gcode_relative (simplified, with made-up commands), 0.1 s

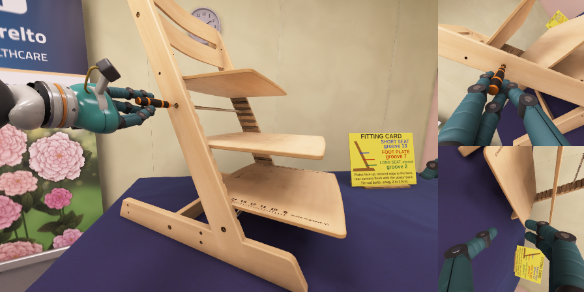R 492 -389 239, 83 25 -49, 47 15 87, 46, tips 0 -32 145, 12 31 147, -12 31 146. L 588 146 375, 89 -45 -2, -32 -60 -74, 0, tips 0 -10 148, 12 -37 158, -12 -11 156. Base. Head 0 9. Camera 200 0 361, 99 0 -15, 0 -100 0

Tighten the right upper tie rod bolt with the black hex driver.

T2 G91 G1 X0.6 Y0.9 Z0.1 A2.1 B-1.0 C-0.1 S0.0
T2 M100 (middle) 0.0 5.5 -1.9
